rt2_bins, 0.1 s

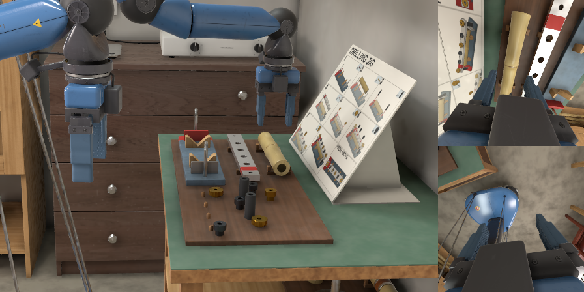R 244 -233 948, 0 0 -100, 0 -100 0, 94. L 554 371 854, 0 0 -100, -99 -13 0, 56. Base. Camera 445 -1202 1295, -1 95 -31, 100 2 4

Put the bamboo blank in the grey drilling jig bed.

0 128 128 128 128 128 128 0 128 127 112 128 128 128 103 128 128 128
